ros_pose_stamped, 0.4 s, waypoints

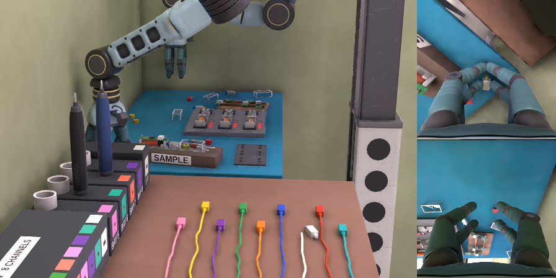R 441 -267 97, 0 -1 -100, 0 -100 1, 31, tips 18 -24 131, 19 24 131, -19 24 131, -19 -23 131. L 522 293 16, 2 -3 -100, 79 61 0, 0, tips 19 5 130, 19 -6 130, -19 -13 130, -19 13 130. Base. Camera 160 1763 526, 9 -95 -30, -100 -9 0
right_pose: {position: {x: 0.4412, y: -0.2666, z: 0.0973}, orientation: {x: 1.000, y: -0.001, z: 0.000, w: 0.004}}
right_gripper: {position: 0.0314}
right_thumb: {thumb_x: 0.0185, thumb_y: -0.0236, thumb_z: 0.1314}
right_index: {index_x: 0.0186, index_y: 0.0239, index_z: 0.1313}
right_middle: {middle_x: -0.0186, middle_y: 0.0236, middle_z: 0.1314}
right_ring: {ring_x: -0.0186, ring_y: -0.0233, ring_z: 0.1314}
left_pose: {position: {x: 0.5223, y: 0.2929, z: 0.0157}, orientation: {x: 0.441, y: 0.897, z: -0.007, w: 0.015}}
left_gripper: {position: 0.0000}
left_thumb: {thumb_x: 0.0186, thumb_y: 0.0054, thumb_z: 0.1303}
left_index: {index_x: 0.0186, index_y: -0.0062, index_z: 0.1302}
left_middle: {middle_x: -0.0186, middle_y: -0.0133, middle_z: 0.1303}
left_ring: {ring_x: -0.0186, ring_y: 0.0134, ring_z: 0.1303}
base: {forward: 0.0000, left: 0.0000, turn_left: 0.000}

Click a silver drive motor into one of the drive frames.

right_pose: {position: {x: 0.4414, y: -0.2664, z: 0.0972}, orientation: {x: 1.000, y: -0.001, z: 0.000, w: 0.004}}
right_gripper: {position: 0.0310}
right_index: {index_x: 0.0186, index_y: 0.0238, index_z: 0.1314}
right_middle: {middle_x: -0.0186, middle_y: 0.0233, middle_z: 0.1308}
right_ring: {ring_x: -0.0186, ring_y: -0.0232, ring_z: 0.1314}
left_pose: {position: {x: 0.5223, y: 0.2928, z: 0.0291}, orientation: {x: 0.441, y: 0.897, z: -0.007, w: 0.015}}
left_thumb: {thumb_x: 0.0186, thumb_y: 0.0019, thumb_z: 0.1293}
left_index: {index_x: 0.0186, index_y: -0.0007, index_z: 0.1277}
left_middle: {middle_x: -0.0186, middle_y: -0.0073, middle_z: 0.1285}
left_ring: {ring_x: -0.0186, ring_y: 0.0074, ring_z: 0.1285}
base: {forward: 0.0001, left: 0.0000, turn_left: 0.000}
